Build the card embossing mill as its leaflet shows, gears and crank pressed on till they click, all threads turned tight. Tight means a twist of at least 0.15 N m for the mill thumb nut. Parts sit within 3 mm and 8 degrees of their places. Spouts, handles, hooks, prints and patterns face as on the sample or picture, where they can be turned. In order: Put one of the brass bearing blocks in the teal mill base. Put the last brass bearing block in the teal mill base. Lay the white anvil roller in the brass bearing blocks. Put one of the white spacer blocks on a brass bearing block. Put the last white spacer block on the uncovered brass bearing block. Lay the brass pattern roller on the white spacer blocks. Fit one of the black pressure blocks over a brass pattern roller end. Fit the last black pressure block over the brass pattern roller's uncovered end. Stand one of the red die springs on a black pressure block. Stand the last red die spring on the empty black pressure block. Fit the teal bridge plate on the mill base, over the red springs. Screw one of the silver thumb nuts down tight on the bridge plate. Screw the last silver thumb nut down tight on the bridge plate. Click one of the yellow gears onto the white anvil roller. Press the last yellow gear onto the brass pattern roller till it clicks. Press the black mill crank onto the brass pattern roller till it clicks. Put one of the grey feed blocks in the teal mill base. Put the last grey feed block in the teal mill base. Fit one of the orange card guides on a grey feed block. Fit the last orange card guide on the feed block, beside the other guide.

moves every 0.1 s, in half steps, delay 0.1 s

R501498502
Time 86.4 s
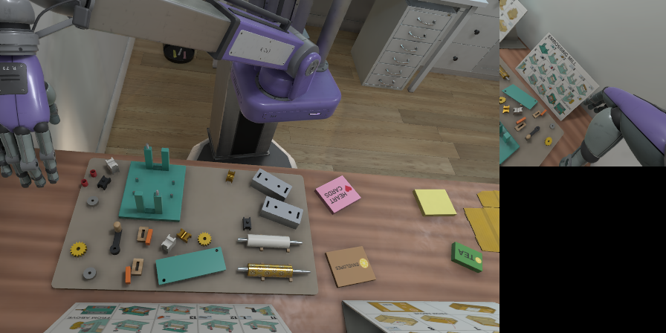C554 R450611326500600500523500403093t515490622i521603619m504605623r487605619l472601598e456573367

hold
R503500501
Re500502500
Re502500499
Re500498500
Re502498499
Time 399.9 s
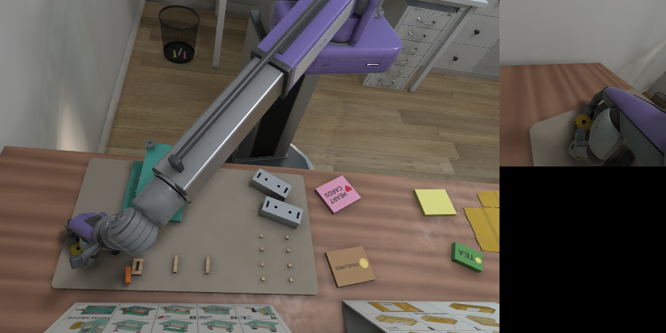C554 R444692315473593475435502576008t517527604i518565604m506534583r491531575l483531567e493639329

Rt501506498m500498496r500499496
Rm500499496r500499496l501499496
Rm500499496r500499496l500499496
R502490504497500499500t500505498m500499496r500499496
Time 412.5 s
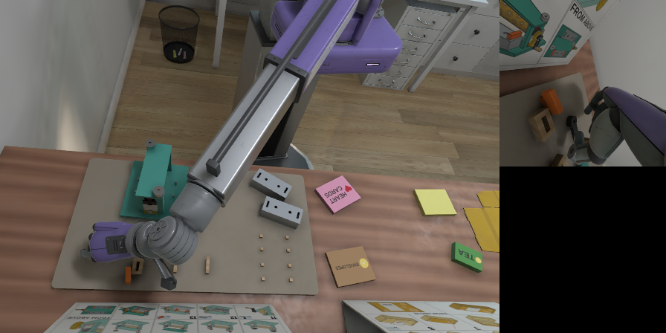C554 R463687319483585551404499471016t517523605i517572604m507536586r491531578l482533570e509637325

R501524502t500505499i500494499m500500499r500500498l501500500
R501514502t500501500i500499500m499500500r501500500l501500501
Rt500503499i500497499m500499500r501500499l501500500
Rt500498500i500502501m500500501r500500501l500500501
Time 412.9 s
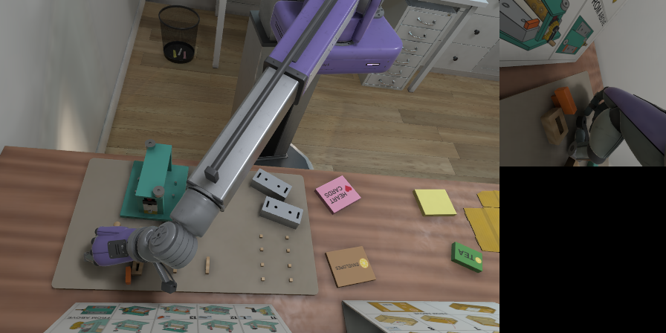C554 R463691318484585551404499471013t517525604i517570605m506536586r492531578l482532570e509640325

Rr499500500
Rt500500501i500499501
Rt500503500i500495500r500500499
Rt500504500
Rt500504500i501495500
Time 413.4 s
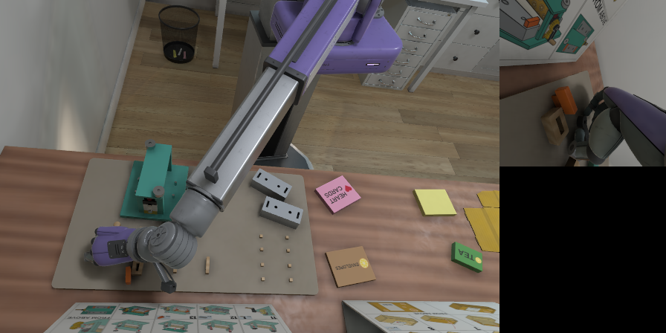C554 R463691319484585551404499471009t518527604i518567605m506536587r491532578l482532570e509640325

Rt500503500i501495499
Ri501495499
Rt500502500i501495499
Rt500503500i501495499
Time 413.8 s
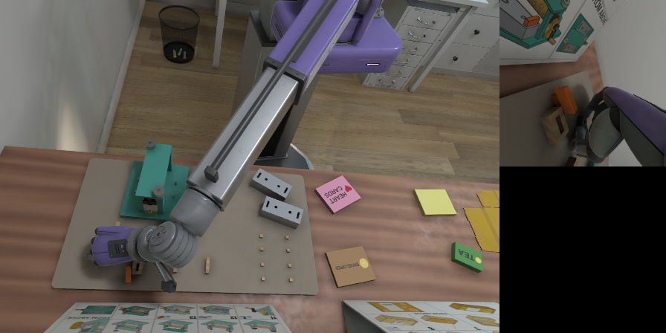C554 R463691319483585551404499471004t518530604i519563605m506536587r491532578l482532570e509640325

Rt500501499i500497499
Rt500507496i501492495m500499496r500499496l501500497
Rt501513493i502487491m500498496l502499496
Rt501510495i502490494m500498496r500499496
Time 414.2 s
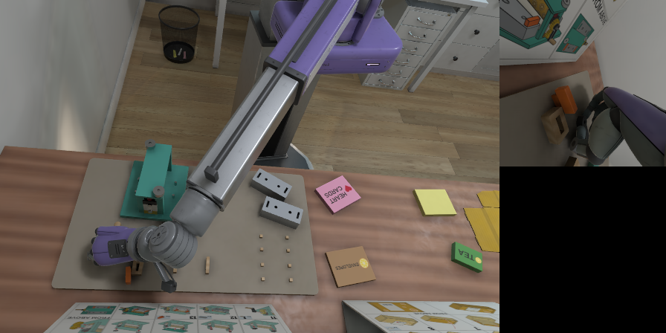C554 R463691319483585551404499471001t518532604i519561604m507535584r491531576l482532568e509640325

Rt501505498i501495498m500498496r500499496l502500496
Rm500498496r500499496l501499496
Rt500504497m500499496r500499496
Ri501494497m500499496r500499496l501499496
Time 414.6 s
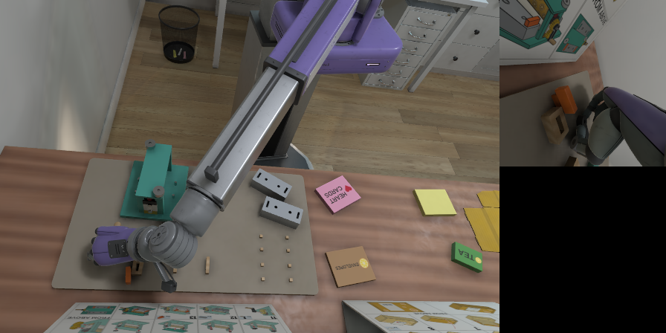C554 R463691319483585551404499471000t518532604i518562605m507533580r492530573l483531564e509640325

Ri501493496m500499496r500499496l501500496
R501496502m500499496r500499496
R501484502m500499496r500499496l500500497
R501468502m500499496r500500496
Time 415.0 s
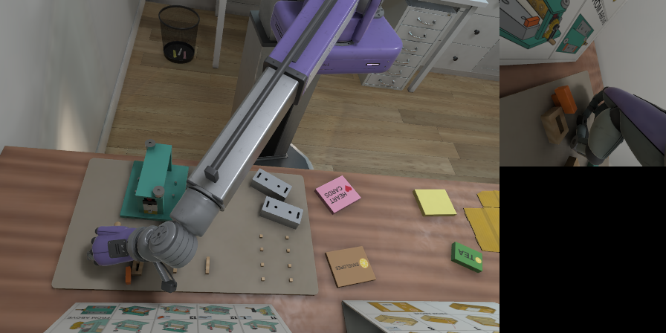C554 R463690319483585551404499471000t518533604i518562604m507532575r492529568l484530559e509639326

R501452502
R500444500m500500497r500500497l500501499
R500450500
R501464502m500501498r500500497
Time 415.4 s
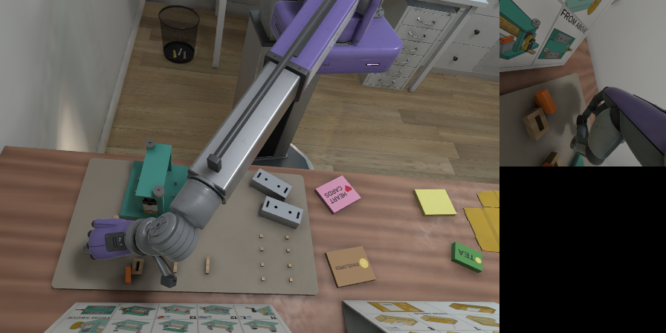C554 R463680319484585551404499471000t518533604i518562604m507532571r492529565l483531557e509630326

R501480502
hold
hold
hold
B501503500
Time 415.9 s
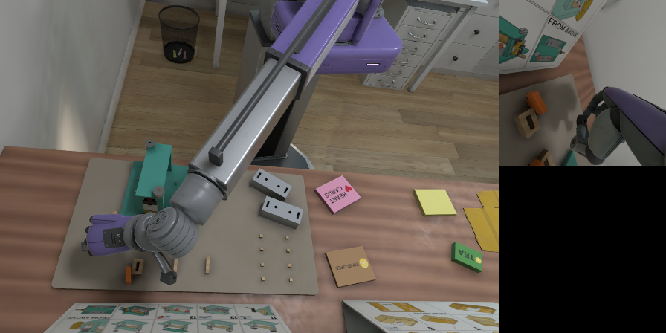C554 R463678319483585551404499471000t518533604i518562604m507532570r492529564l483531556e509628326

B502512500
B505525500
B508538500
B510548500
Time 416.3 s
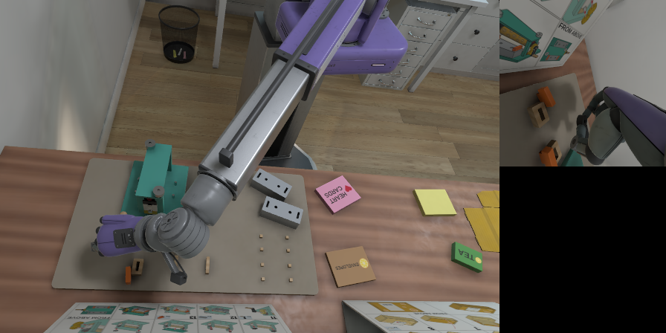C554 R472678319484585551404499471000t518533604i518562604m507532570r492529564l483531556e519628326

B511556499
B512561499
B513563500
B513562500
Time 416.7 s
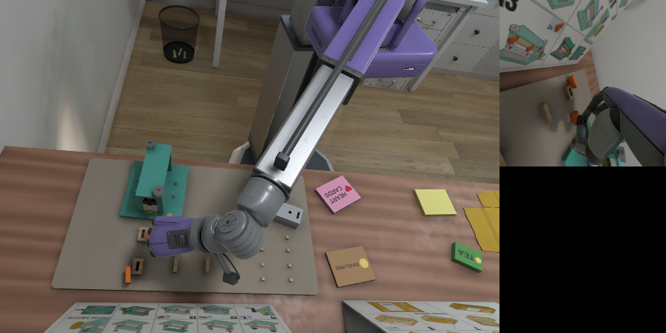C554 R497678320484585551404499471000t518533604i518562604m507532570r492529564l483531556e544628327

B512558500
B510551500
B508541500
B506529499
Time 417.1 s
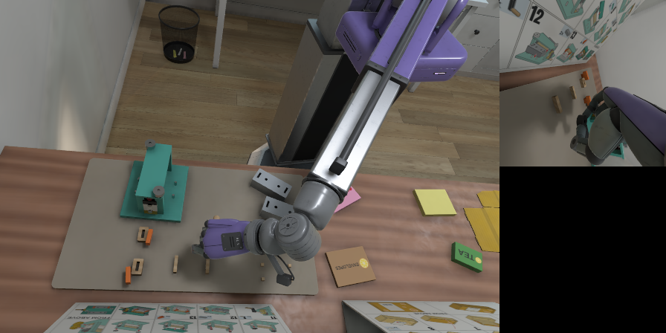C554 R518678320483585551404498471000t518533604i518562604m507532570r492529564l483531556e562629327

B504516500
hold
hold
hold
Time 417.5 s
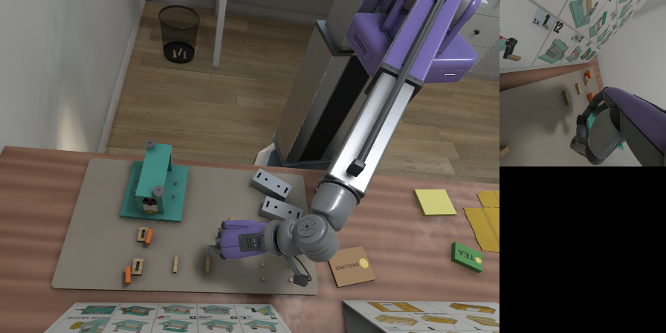C554 R523678320483585551404499471000t518533604i518562604m507532570r492529564l483531556e570629327

hold
hold
R494478514491500500500
R483454530481500498500
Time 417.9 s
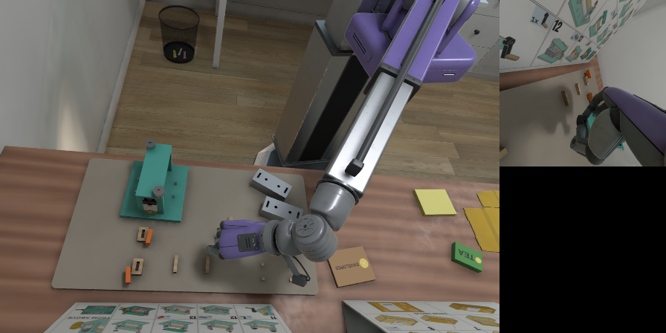C554 R523677321484586549404498471000t518533604i518562604m507532570r492529564l483531556e569627329

R472426549472502498500
R462410560463502498500
R457402572456502497500
R454404580452502497500t499504496
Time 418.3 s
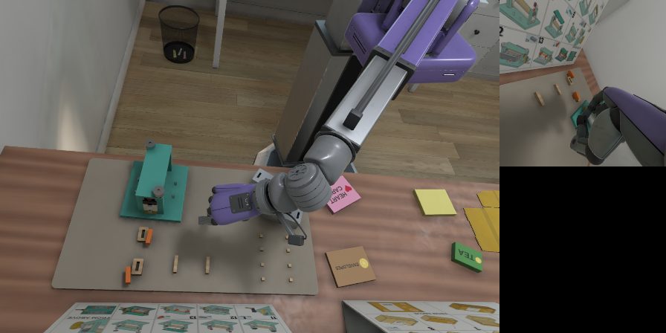C554 R517663330486594531404494473000t518533604i518562604m507532570r492529564l483531556e565615343

R448412590445502497500t498503497
R443426594441502497500
R440448600437502499500t499504497
R439470603436502500500t500506496i502491495
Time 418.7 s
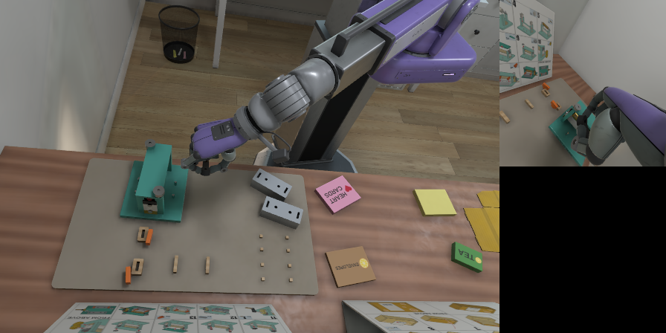C554 R506646347489599492403487478000t517533604i518562604m507532570r492529564l483531556e557600373

R438500606434504501500t500504497i502492496
R439522603434504501500t500503497i502493497m500500499
R446540590443504501500t500505496i501492496
R456548575453504503500t500507496i501490495
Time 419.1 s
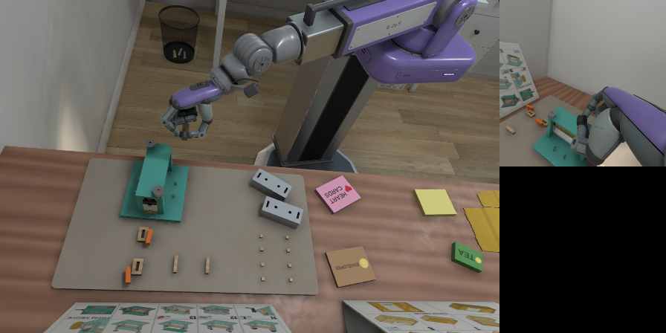C554 R493647366488585449403479488000t518533604i519562605m507533570r492529564l483531556e548607407

R462556563457502503500t500505496i501491495
R462564560459502502500t500507496i502490495
R463572558461502503500t500508495i502489494
R470580548468502502500t500511493i502486492
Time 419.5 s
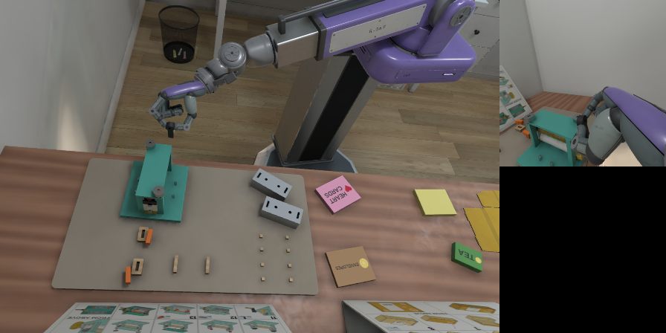C554 R483661381486563424403475497000t518533604i519562604m507532569r492529564l483531556e540631429

R479592535475502503500t501512492i503485491
R489582510486502502500
R495550480
R500520469
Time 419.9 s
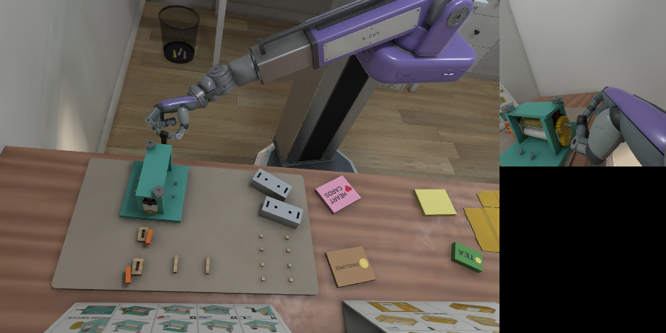C554 R480676383484553417404474502000t518533604i518561604m507532569r492529564l483531556e536649432

Rt500508494i502490494
Rt499503496i501494497r500500498l501500500
hold
Rt499503497
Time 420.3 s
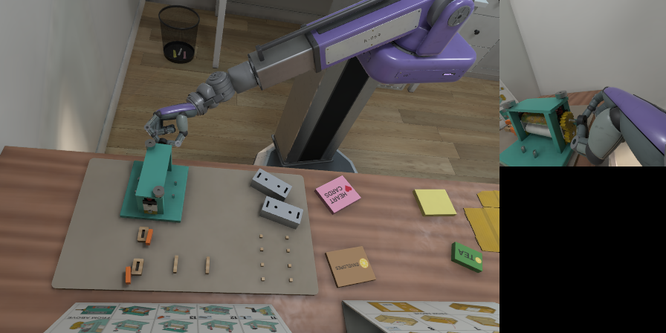C554 R480677381484554417404474502000t518533603i518562604m507532569r492529564l483531556e536650430

hold
hold
R501498497
hold
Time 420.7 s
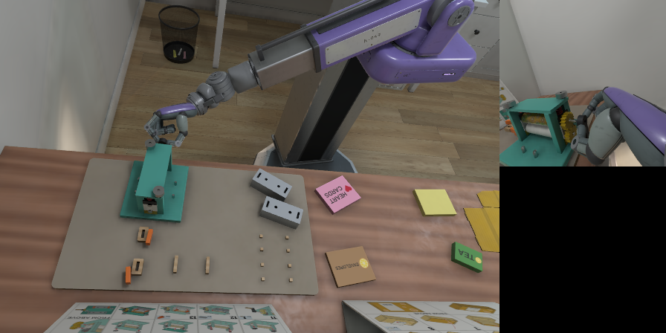C554 R480677381484554417404474502000t517533604i518562604m507532569r492528563l483531556e536650430

hold
hold
R503500496499498498500
R503500492
R501500488497498499500
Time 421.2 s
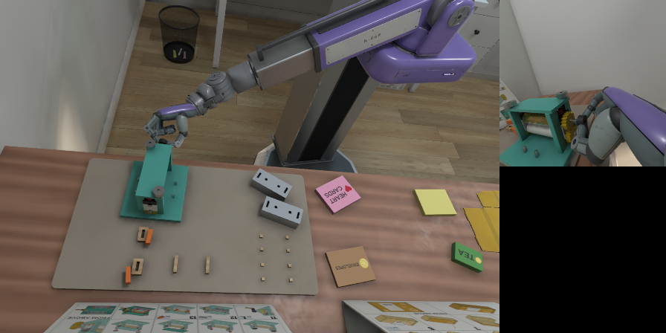C554 R480677380485554417403475501000t517533604i518562604m507532569r492529563l483531556e536650430

R503500488497500499500
R503500488
R501498488
R501498488
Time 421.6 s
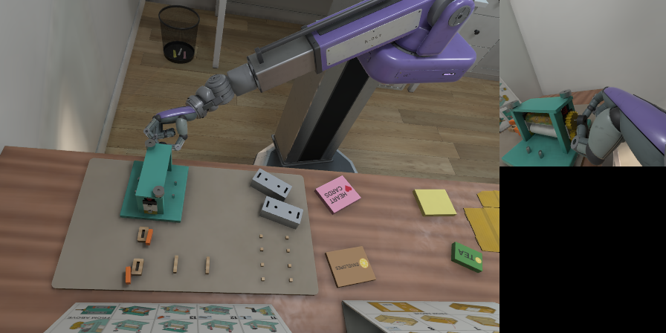C554 R480677378485553416403475501000t517533604i518562604m507532569r492528563l483531556e535650428

R501498488
R502498490
R501498493
R501498493
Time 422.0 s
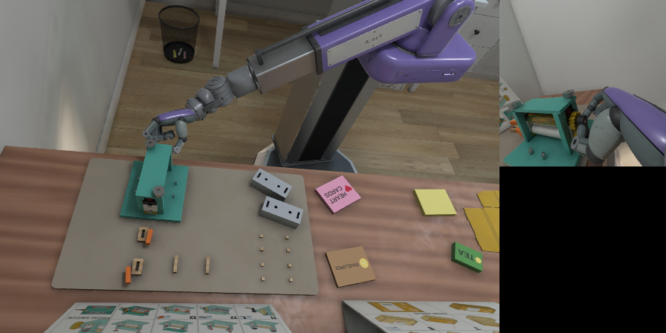C554 R480677376485553416403475501000t517533604i518562604m507532569r492528563l483531556e535650427

R500498491t501505497i502491496l500500501
R502498490t501506496i502490495m500500501
R502500490t501508495i502488494
R502498499t502510494i503486492l501500501
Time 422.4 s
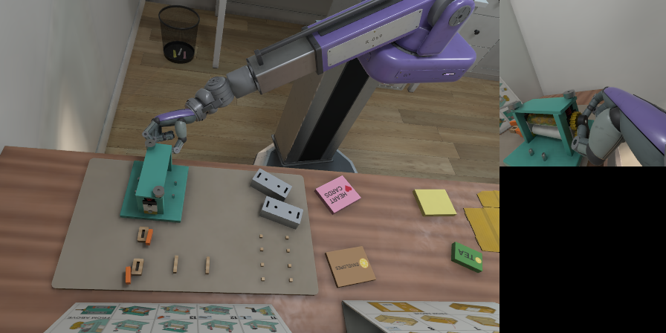C554 R480677376485552416403475502000t517533603i518562604m507532570r492529563l483531556e535650426

hold
hold
Rt501512492i496489494
hold
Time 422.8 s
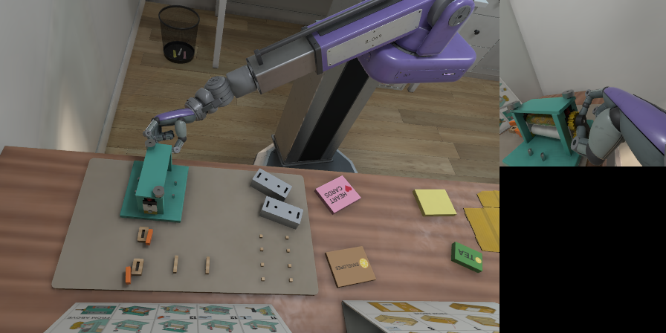C554 R480677376485552416403475502000t517532605i526559602m507532570r492529563l483531556e535650427

hold
Rt503512491i502486492
hold
R502500499
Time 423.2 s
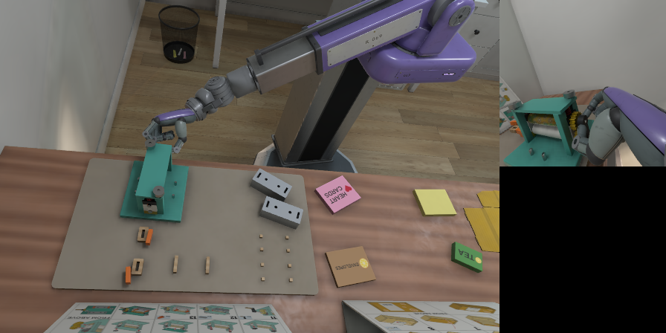C554 R480677376485553416403475501000t517534604i518562604m507532570r492529563l483531556e535650426

R503500501
R503498501
R501498502t502510493i502487493m500500499
R501498502t501505495i501491496
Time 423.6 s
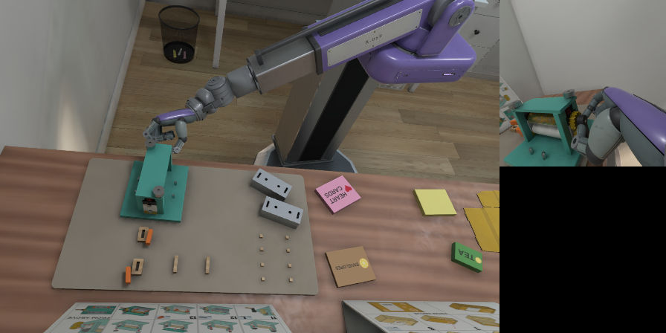C554 R480677376486553416403475501000t518534604i518562604m507532570r492529563l483531556e535650427

Rt501503497i501494498
Ri501494497
Ri501493497
hold
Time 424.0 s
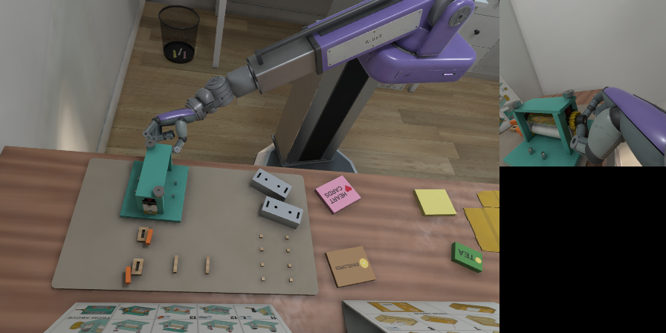C554 R480677376485553416403475501000t519533604i518563605m507532569r492529563l483531556e535650427

hold
R501498502
R502498504
hold
hold
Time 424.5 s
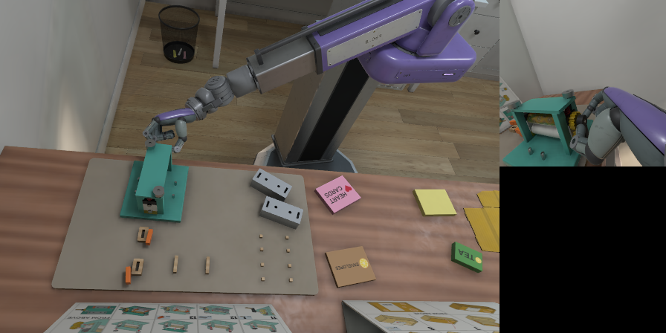C554 R480677377485553416403475501000t519533604i518563605m507532569r492529563l483531556e535650427

hold
Rt500502499i501496498r500500499
Rt500501500i500499500r500500499l500500501
Rt500499500i500501500r499500500l499500500
Rr499500500l501500500
Rt500499500i500501500r500500499l501500500
Rt500498500i500501500r501500500l501500500
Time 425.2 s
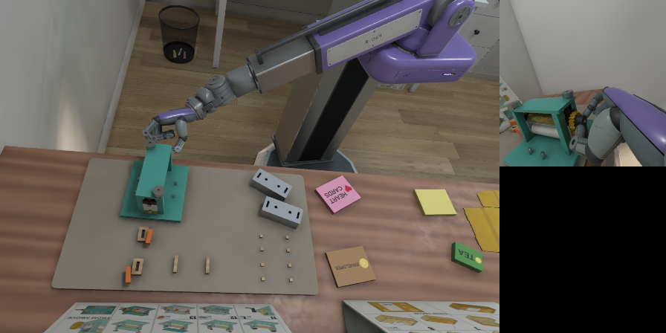C554 R480677377485553416403475501002t519532604i518564606m507532569r492528564l483531556e535650427

Rt500495501i499505500
Rt499492501i499507500m500501508r499501505l500500502
Rt499495501i499505500m500501511r499501506l499500507
Rt499498499m500503513r499502511l499501511
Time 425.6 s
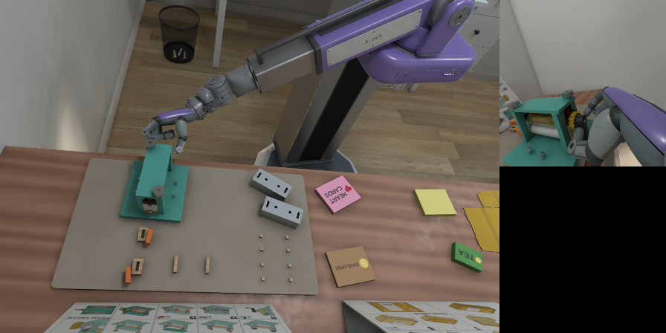C554 R480677377485553416403475501010t519526605i517570606m507533573r492529566l483531557e535650427

Rt499500499m499503510l500500507
Rm499503507r499501507l501500506
R503498505m500501503r500501504l500501505
R502496519m500501502l500501505
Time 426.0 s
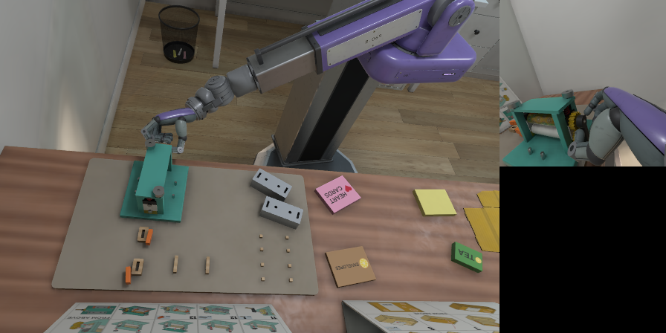C554 R480677377485553416403475501013t517525604i517571606m506536585r491530576l483531566e535650427

R502486528r500501501l500501502
R503468525l500501502
R503458516
R502462508
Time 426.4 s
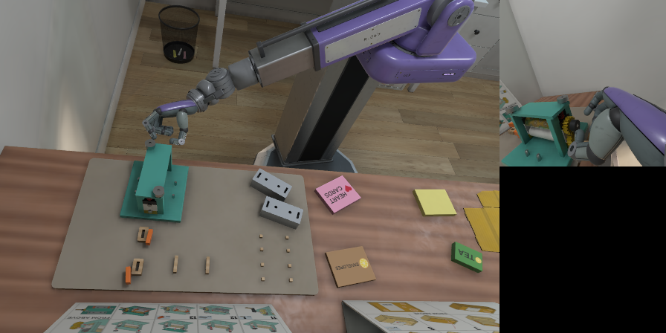C554 R480673382485553416403475501013t517525604i517571606m506536586r491532578l482532570e536648431

R501472502
hold
Rm500500501
hold
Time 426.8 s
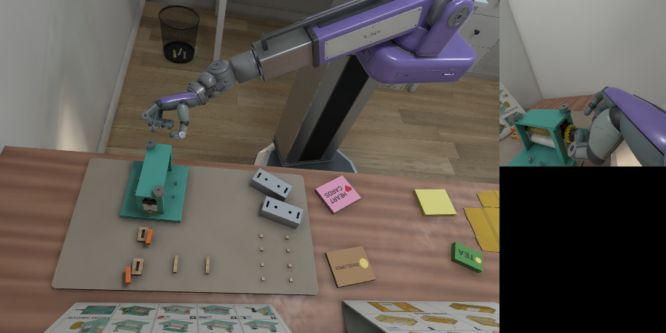C554 R480669382485553416403475501013t517525604i517571606m506536587r491532578l482532570e536643432

hold
Rt500499501i500502501
Rt501491510i499514504m499508508r499502504l500500502
Rt501474517i499531504m498535526r497517524l498507515
Rt500456511i501546498m497569525r493555537l492533531
Rt497449494i502541493m498582509r495585523l487571522
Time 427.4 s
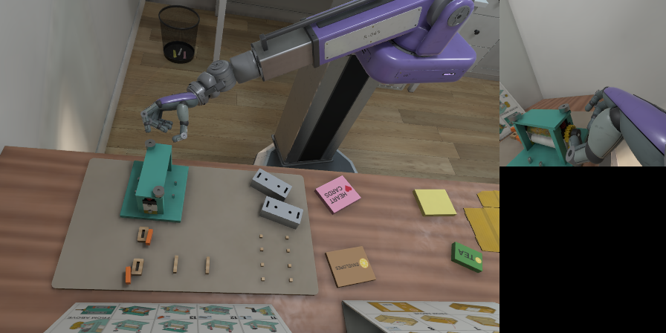C554 R480669382485553416403475501065t518502620i516599610m504566611r489547601l480539585e536643432

Rt495461485i504528490m500564493r497579502l488582495
Ri504516492r502549488l494559481
Rt499493492i503508495m501514493r503518491
Rr502511493l500508490
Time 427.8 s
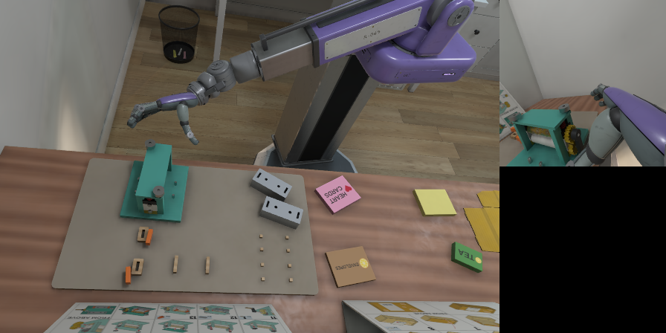C554 R480669382485553416403475501093t514463606i521629600m504630604r487625604l468619583e536643432

R512496497503500496500t501502501i501498503m500498503r501501501l503497504
R531494492506504490500t500507504i500493506m500493507r500495505l503494507
R557492486510508484500t500509508i500490509m500489510r500489509
R583492480514510478500t500511509i500489509m500488509r500488509l501494506
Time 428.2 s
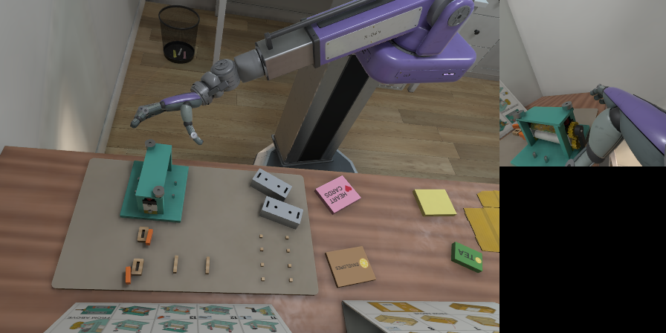C554 R484669381486556418402480502093t515467607i521626603m504627608r488625606l471616587e539641431

R602492473516510472500t500512508i500489509m500488508r500490507
R611494467516508472500t500506504i500495504m500494504r500496503l501496503
R605498460517506472500i500494503m500495503r500497502l500497503
R595502452520506468500i500497502
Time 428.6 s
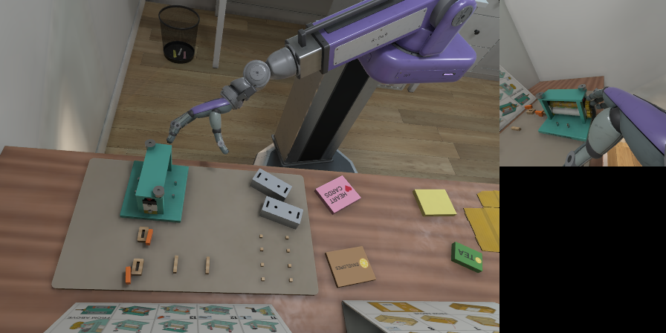C554 R508668375494567426400500508093t515478617i521615612m504615617r488615614l472610592e560629422

R586506448524506466500t500500499i500497502
R588512447534512468500t500501499
R596516449544520472500t500504501
R605514465549528483500t500505502i500497501m500499501
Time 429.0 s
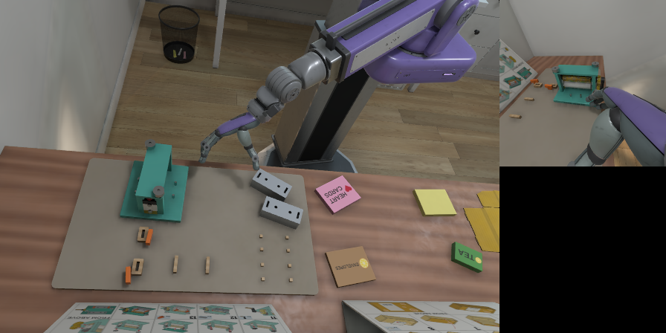C554 R527671365504582443404518520093t515480616i521612614m504613618r488614614l471609593e572620405

R611514482551532495500t500501500i501500500m500501500
R608516499547532506500t500502501i500499500
R598516506544528512500t500500501i500501499m500501500
R568524507531520509500t500500501
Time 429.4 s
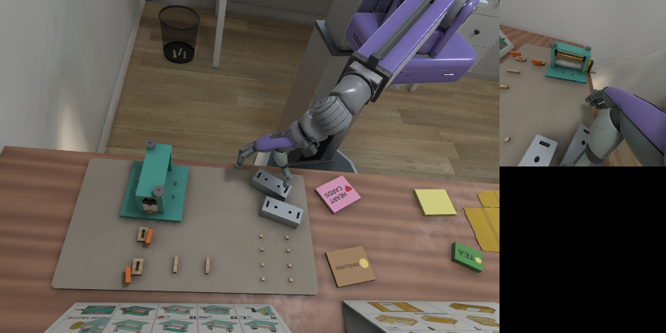C554 R548674364492596473411505545093t515482618i521611615m504613618r488614614l471609593e593619388

R536532505515510504500i500501500
R512526503
R504512503502500499500
R500502500502500499500
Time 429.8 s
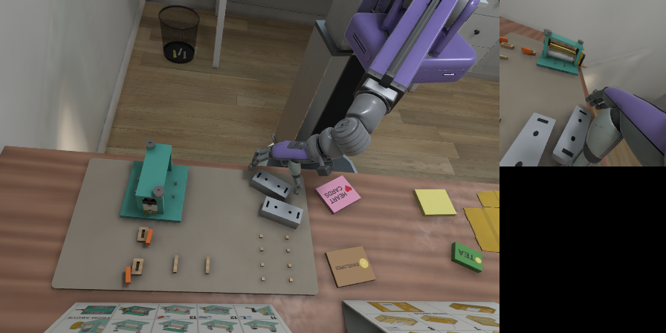C554 R553679365489597480413500549093t515482618i521612614m504613618r488614614l471609593e597623385

hold
hold
R501510502
R502522504
